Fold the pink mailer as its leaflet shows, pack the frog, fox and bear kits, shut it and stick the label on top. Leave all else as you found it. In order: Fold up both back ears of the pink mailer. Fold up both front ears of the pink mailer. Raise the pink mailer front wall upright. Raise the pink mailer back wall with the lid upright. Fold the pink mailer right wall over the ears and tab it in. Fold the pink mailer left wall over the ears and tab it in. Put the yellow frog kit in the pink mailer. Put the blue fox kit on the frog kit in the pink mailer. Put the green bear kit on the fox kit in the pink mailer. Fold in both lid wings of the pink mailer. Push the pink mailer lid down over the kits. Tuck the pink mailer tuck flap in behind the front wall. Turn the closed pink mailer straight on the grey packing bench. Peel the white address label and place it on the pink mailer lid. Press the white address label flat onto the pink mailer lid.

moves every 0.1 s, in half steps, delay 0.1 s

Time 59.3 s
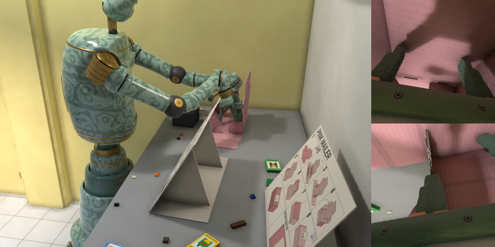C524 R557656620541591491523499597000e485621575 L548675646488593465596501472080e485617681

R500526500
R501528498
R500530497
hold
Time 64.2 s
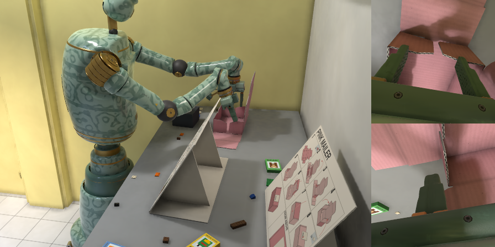C524 R552654612534594492524499597000e475631585 L556659673501600500596499473071e487611694

R444532405496504533500e474526500
R450542404492504538500
R457546405491504539500
R460544413489502538500
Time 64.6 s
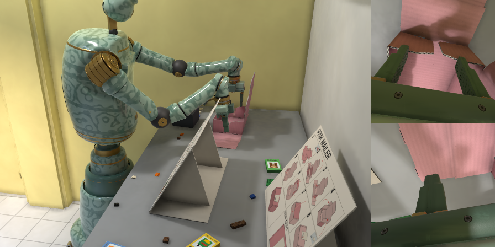C524 R541659592514599491526505596000e469637584 L556659673501600500596499473071e487611694

R475528446492500525500
R490510481
hold
hold
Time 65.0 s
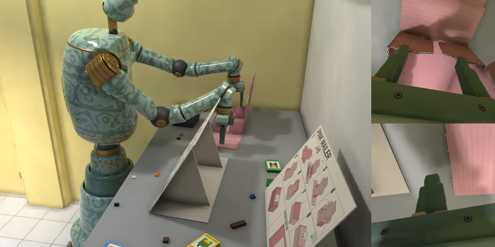C524 R535665580496599487525514596000e469636585 L557659673501600500596499473071e487611694

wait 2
R500502503
R499502502
R499502502
hold
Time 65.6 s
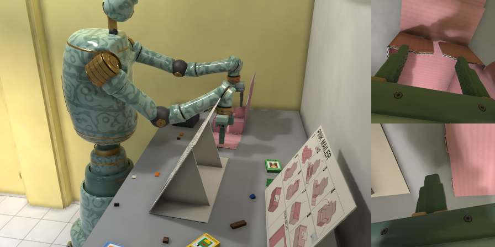C524 R535665580496599486525514596000e469637586 L556659673501600500596499473071e487611694

hold
R501526506503502500500
R502548507504502498500
R502548504504500498500
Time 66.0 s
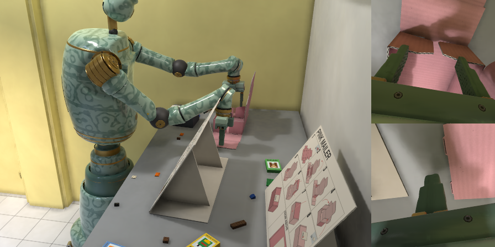C524 R535669581496599487526513596000e469637584 L556659673501600500596499473071e487611694

R500534503
R500518503
R502510501
hold
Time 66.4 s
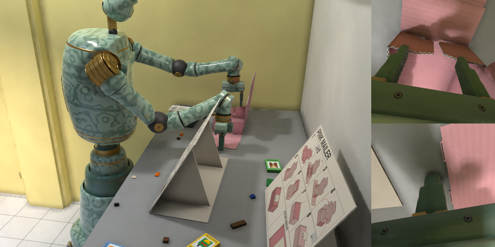C524 R535674581497599489526512596000e467640579 L556659673501600500596499473071e487611694

hold
R504506508503500500500
R506502515506500499500
R507502524510500498500
R507502524510500498500
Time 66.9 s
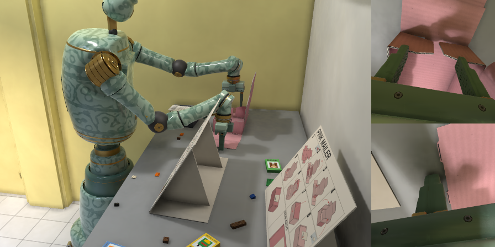C524 R535674583497600491526509596000e467640579 L556659673501600500596499473071e487611694

R506502515
R505500507506500499500
R505490507517500496500
R504478508528500492500
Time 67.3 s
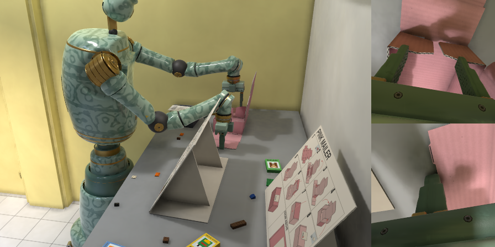C524 R536674584499600497526504596000e467640579 L556659673502600500596498473071e487612694

R504468514526500493500
R505462519517500496500e503490521
R508458528
R510462535500500500500
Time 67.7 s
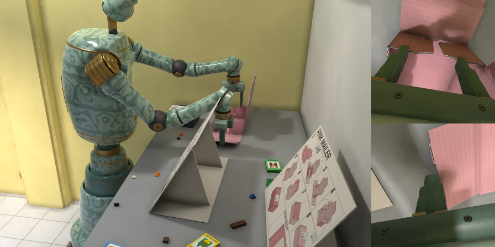C524 R536666586503599511526488596000e467640582 L556659673502600500596498473071e487612694

R513478541505500497500
R513498547513498490500
R512520546520498488500
R511530537520498488500
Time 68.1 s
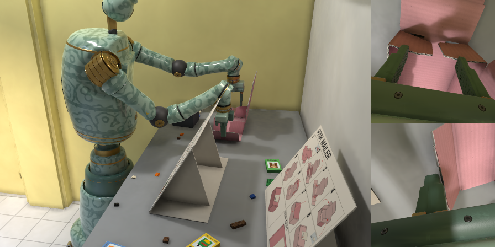C524 R538662594507598516525483595000e468637586 L556659674502600500596498473071e487612695

R508520528518500491500
R507504524511500496500e496508486
R507492524506500499500e505500491
R508478525503498500500e511492493
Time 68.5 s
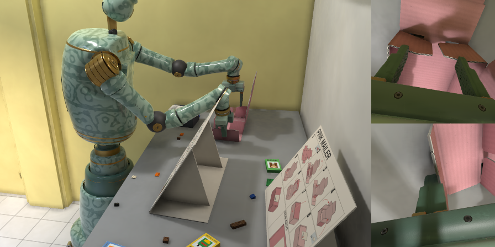C524 R540664599512596526524472593000e466640581 L556659674502600501596498473071e487612695

R508468528e518488494
R509466530e518486494
R507480524e511492496
hold
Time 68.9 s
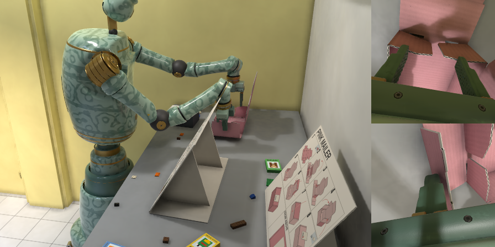C524 R541658604512596527523471593000e469638580 L556659673502600500596498473071e487612695

hold
hold
R502516491
R501532483
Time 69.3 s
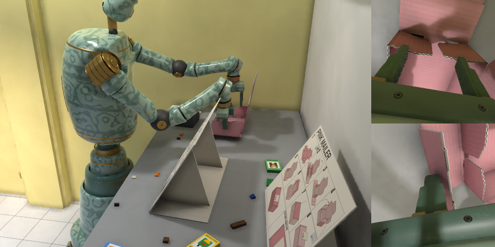C524 R541658604512595527523471593000e470638580 L556659673502600500596498473071e487612695

R501540480500498500500
R501540486
R502534494
R503522503
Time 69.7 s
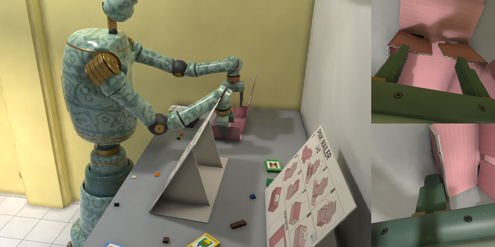C524 R541666600512596527523471593000e468640575 L556659673502600500596498473071e487612695

R504498511
R506478515
R508468519
R506470518
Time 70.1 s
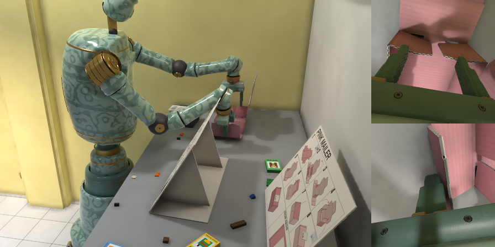C524 R541665602512596527523471593000e468640575 L556659673502600500596498473071e487612695

R504482514
R504494508
hold
hold
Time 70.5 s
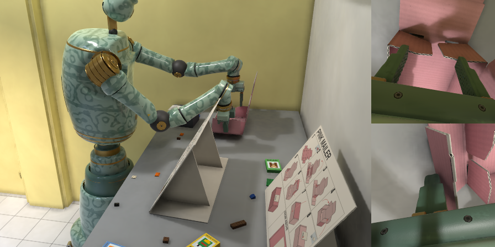C524 R542661604512596527523471593000e470638578 L556659673502600500596498473071e487612695

R500514490502498501500
R499528479500498500500
R499540479497500500500
R499544489493500502500
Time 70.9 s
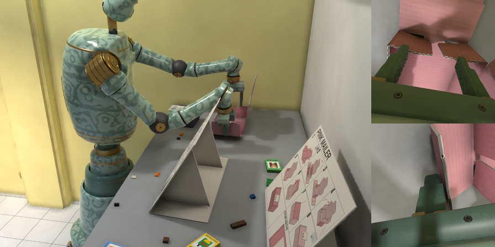C524 R542665601512596527522471593000e469639576 L556659673502600500596498473071e487612695

R500540497490500502500
R502532501492500501500
R502518501496500502500
R503506503 L496524502499500502496
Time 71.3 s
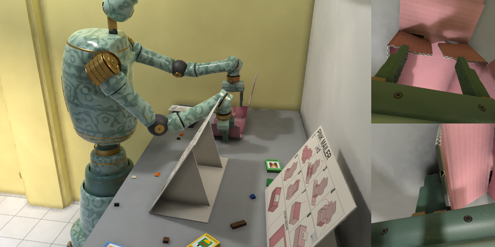C524 R541673600511597521522477595000e468641574 L556659673502600500596498473071e487612695

R505494512504500498500 L494524501
R508484522508500496500 L494524501
R507472524508500499500
R508462519507500498500 L494524501
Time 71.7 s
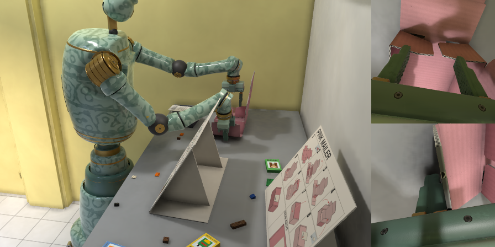C524 R542670603512596525522473594000e468640574 L556659674502600500596498473066e487612695

R512462510501498486500
R519464502495500475525
R521472499491500470500
R523476501492500465540
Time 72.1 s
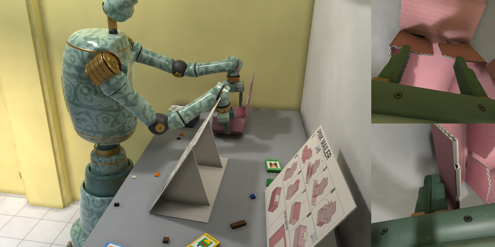C524 R545662604524594524518471594014e468640575 L556659673502600500596499473066e487612695

R524482509495498462526
R525484513499498463530 L496524502
R525484526504496467500
R524486540507494472508
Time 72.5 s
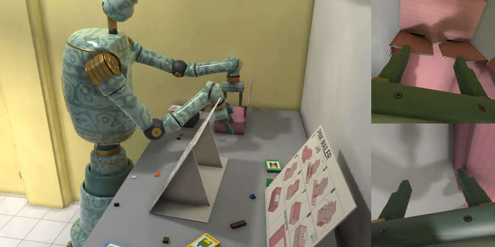C524 R549658606547585522509470595069e464644570 L556659673501600500596499473066e487612695

R523490550507494479500
R519494549505494488508
R512496536504496495500
R505502522501498498487
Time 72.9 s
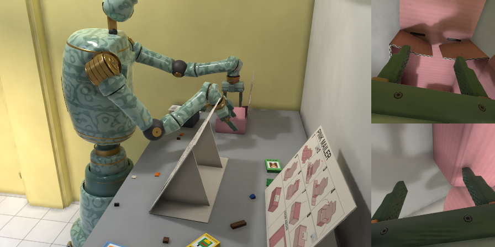C524 R554656615557578528501466594084e464644570 L556659674501600501596499473067e487612695

R503504518
R503508518502500501483
R503508521
R505510519497500503489
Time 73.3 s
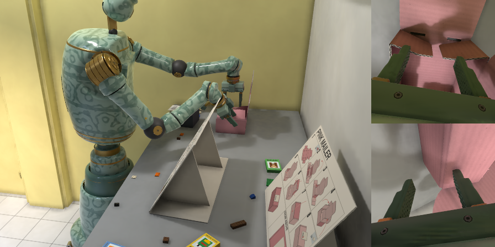C524 R554655619558576530501463593057e464644572 L556659674501600500596499473066e487612695

R503508521495500503500
R503510518492504504491
R502510520492504504500
R502510517492504504500
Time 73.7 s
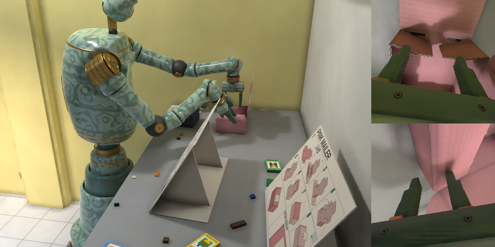C524 R554655623558577526502467594037e465642575 L556659674501600501596499473066e487612695

R501508511
hold
hold
R505506504499498502500 L496524505498498499505
R509506508499496502500 L496522507
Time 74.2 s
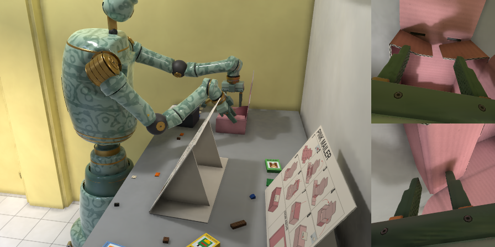C524 R554655625557578524504469595037e466641578 L556659674501600501596499473067e487612695

R512506507499494502500 L495524512
R512508507497496503496 L494524513
R507514504485504506500
R503522503474514507495
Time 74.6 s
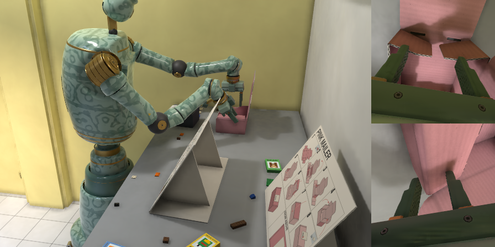C524 R556655626556579525501469595038e468640578 L556659674501600500596499474071e487612695

R499528502470518509500 L497524510
R496530502471518507497
R497532500474518507496
R497534500476516507492
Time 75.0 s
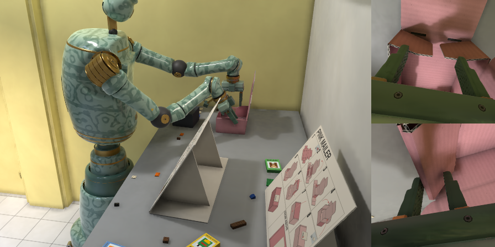C524 R556659626555584503512488599031e470636585 L556659674501600500597499474071e487612695

R497536500485508506500
R497536500496502505490
R498536496500500503491
R498530496e500506484
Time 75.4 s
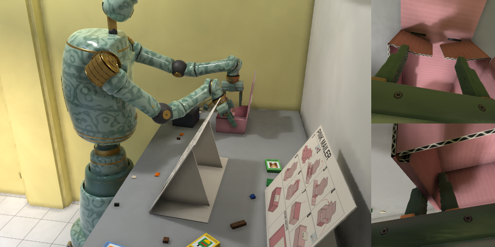C524 R556665625553584490519500598016e470634589 L555659675501600500597499474071e487612696

R499520494
L498524506
hold
hold
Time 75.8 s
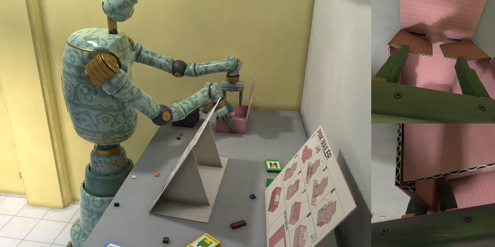C524 R555669625552585490519500598016e470635586 L556659675501600500597499474071e486612696

hold
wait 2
R502502501 L502502501500500500500
hold
hold
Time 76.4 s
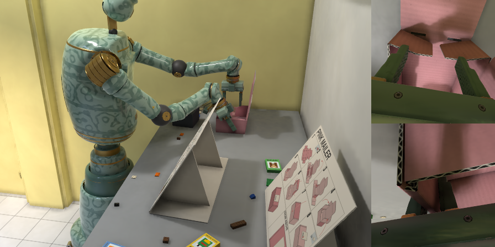C524 R555669625552585490519500598016e470635586 L556659675500600500597500474071e487612695

hold
hold
hold
R501498498 L499512502
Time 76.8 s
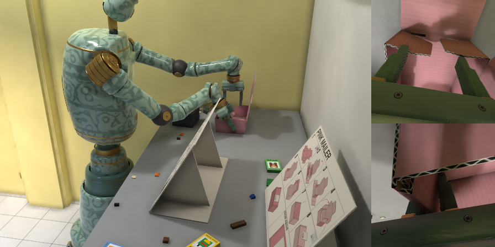C524 R555669625552585490519500598016e470635586 L556658675501600500597499474072e487612695

L496518502
L495524503500500497500
R501500498 L495530503498500496500
hold
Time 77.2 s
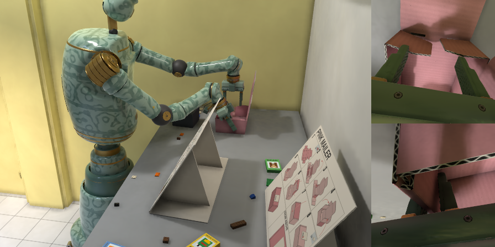C524 R556669624552585490519500598016e470635586 L556659675501600500596499474070e487612695

hold
hold
R500504497500502500497
R500508497500500500491
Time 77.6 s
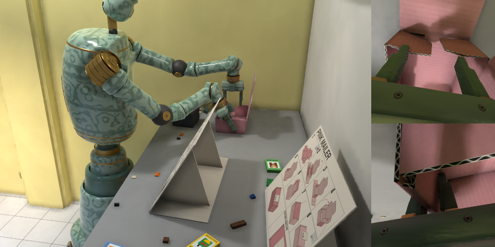C524 R556668624552585490519500598016e470635586 L556659675501600500596499473070e487612696

R500508497
R500508500499500502496 L495530503
hold
R500508500500500500500
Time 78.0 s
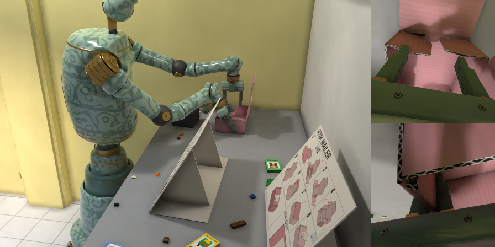C524 R555669624552585490520500598009e470635586 L556659675501600500596499473070e487612696

R500514500
R500522500
R500530500
R500536500
R498538499
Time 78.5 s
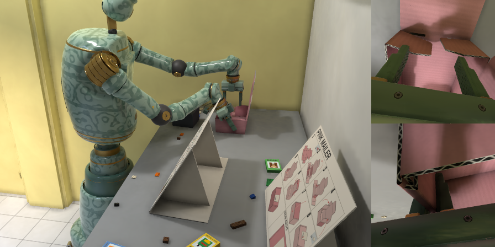C524 R555669624553584490520500598009e470635586 L556659675502600500596498473070e487612696

hold
hold
hold
R500536500500500503510
R500540500500500503504
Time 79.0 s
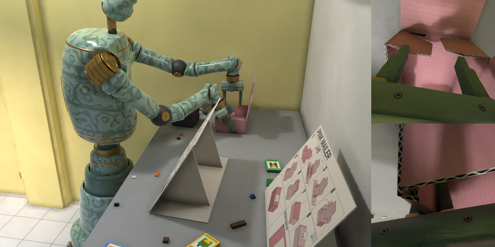C524 R555670624554584489520500598009e470635586 L556659675501600500596499473070e487612695

hold
R503530497
hold
hold
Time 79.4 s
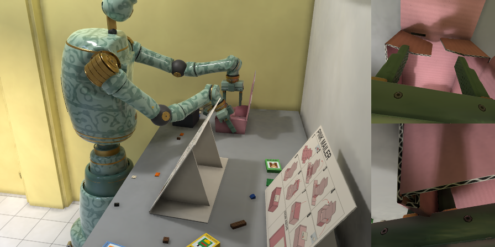C524 R555671624551586491520499598013e470635586 L556658675502600500596499473070e487612696

hold
R504530495 L497528503
R504534495 L497524503
R504536495 L499520504
R504538495 L500516503
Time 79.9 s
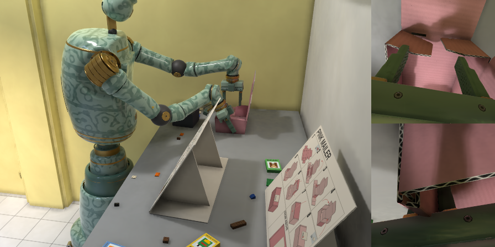C524 R555671624551586491520499598013e470635586 L555658675501600500596499473070e486612696

hold
hold
R504538495495500493500
hold
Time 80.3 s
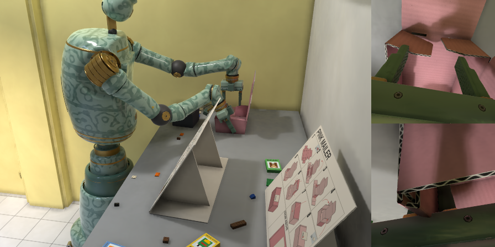C524 R555672624550586492519499598013e470635586 L555658675502600500596498473071e486613696

hold
R505528494
R505518494
R507508495
R507500495
R505492497
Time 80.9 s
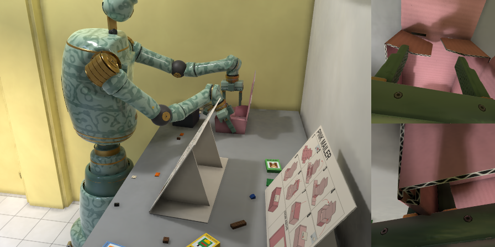C524 R555671624550586491519499598013e470635587 L555658675502600500596498474071e486613696

R504488498498500496487
R503490500
hold
hold
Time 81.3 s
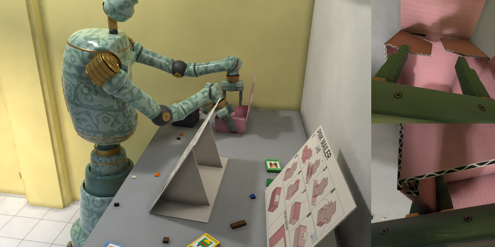C524 R555669624551585490519500598009e470635587 L556658675501600500596498474071e486613696

R501498498501500498500
hold
R501500498
R501508498
R501516498
